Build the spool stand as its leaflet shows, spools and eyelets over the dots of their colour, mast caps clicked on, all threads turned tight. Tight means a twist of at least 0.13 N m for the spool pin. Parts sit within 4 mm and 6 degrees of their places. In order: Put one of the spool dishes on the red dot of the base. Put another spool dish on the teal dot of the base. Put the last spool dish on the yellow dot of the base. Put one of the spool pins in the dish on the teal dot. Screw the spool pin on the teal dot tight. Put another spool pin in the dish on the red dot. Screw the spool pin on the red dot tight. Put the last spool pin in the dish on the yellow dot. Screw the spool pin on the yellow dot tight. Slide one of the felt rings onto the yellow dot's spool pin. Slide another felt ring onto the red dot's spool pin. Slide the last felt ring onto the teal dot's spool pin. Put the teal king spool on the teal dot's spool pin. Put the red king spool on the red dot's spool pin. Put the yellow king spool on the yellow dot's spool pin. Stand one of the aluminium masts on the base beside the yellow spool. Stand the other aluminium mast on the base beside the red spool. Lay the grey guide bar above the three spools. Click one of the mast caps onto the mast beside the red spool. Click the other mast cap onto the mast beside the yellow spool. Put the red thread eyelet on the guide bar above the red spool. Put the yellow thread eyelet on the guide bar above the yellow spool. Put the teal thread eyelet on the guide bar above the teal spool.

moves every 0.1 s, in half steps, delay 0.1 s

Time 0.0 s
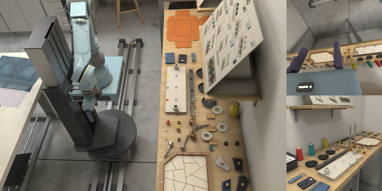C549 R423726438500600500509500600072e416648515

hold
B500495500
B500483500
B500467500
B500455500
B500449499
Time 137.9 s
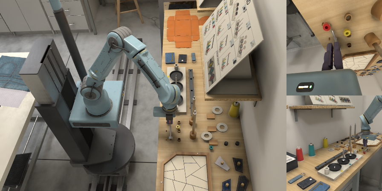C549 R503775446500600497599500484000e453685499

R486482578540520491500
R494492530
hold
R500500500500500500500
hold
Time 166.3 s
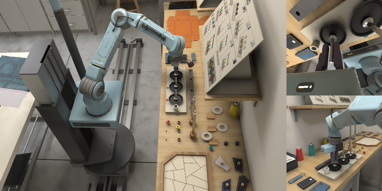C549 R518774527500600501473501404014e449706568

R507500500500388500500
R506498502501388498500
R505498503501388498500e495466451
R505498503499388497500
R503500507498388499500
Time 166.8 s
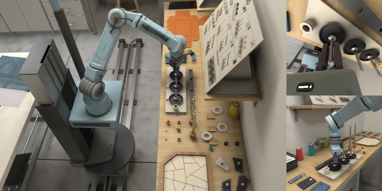C549 R520773527500600501570501429014e448694553

R501500506500390500500
R501500506500390500500
R499498504500390500500
R498498506499388497500
R498500506499388497500
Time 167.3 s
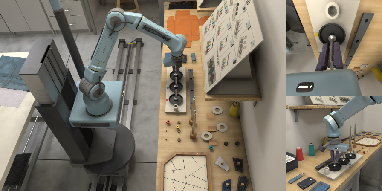C549 R520773529500600501596500527014e447687540

R494500506500390500500
R495500504500388500500
R494500501498390499500e498492474
R494500501498390499500
R493500500500388500500
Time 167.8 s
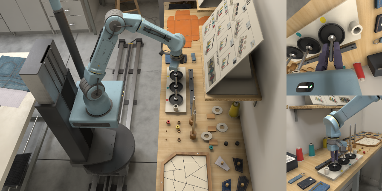C549 R519773530500600501524499597014e447684531

R494500498501388498500
R494500498499388497500
R495500497498390499500
R496500495500390500500
R497500493500392500500
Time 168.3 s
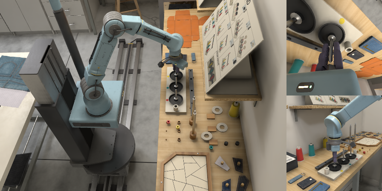C549 R518773530500600500427500568014e447682523

R497500493499394497500
R499500494501394498500e501498481
R500500493500392500500
R503500495498396499500
R504500498500418500500
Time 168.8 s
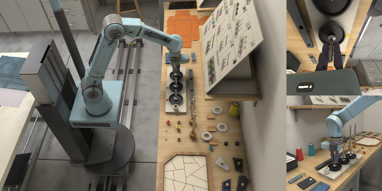C549 R517774528500600501403500474014e447681516

R504500501500446500486
R504500501500472500500
hold
hold
R498500499501500498500
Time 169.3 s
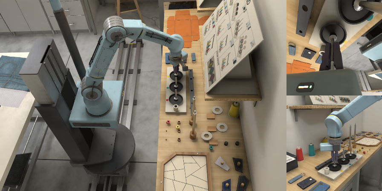C549 R518773528500600500425500434007e448682513

hold
R498500499500506500500
R497500501500534500500
R497500501500566500500
R496500502502588501500
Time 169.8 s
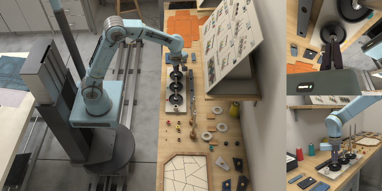C549 R518773528500600500418500442007e448682514

R498500503502602501500
R498500503502608501500
R498500503502608501500
R499500504502610501500e494500530
R501500503502610501500
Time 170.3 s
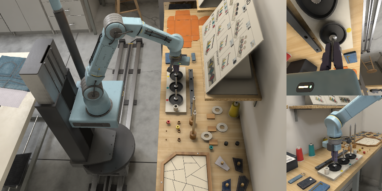C549 R518773529500600500405500530007e447682519

R501500503502610501500
R501500503502612501500
R502502501502612501500
R503502502502612501500
R502502501502614501500e498508535
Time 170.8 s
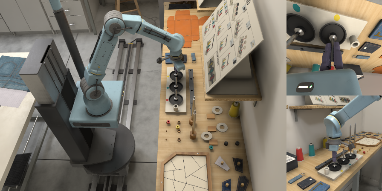C549 R519773529500600500477500597007e447683527

R503502499502614501500
R503502499502612501500
R503502499502612501500
R501502498502612501500
R501502498502612501500e501516542
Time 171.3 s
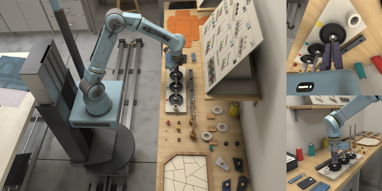C549 R520773529500600500574500567007e447685536

R501502498504612501500
R499502497503614499500
R499502497502614501500
R498502496503612499500e505526549
R498504496503612499500
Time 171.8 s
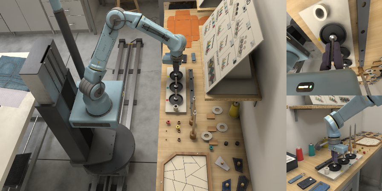C549 R520773528500600500595500467007e447690548

R497504498502614501500
R497504498502612501500
R496504499502612501500
R496504499502612501500
R496504499502614501500
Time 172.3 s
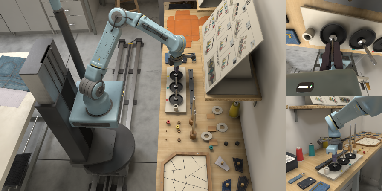C549 R519773527500600500518500402007e448700562

R496504499502594501500
R497504501502566501500
R497504501502538501500
hold
hold
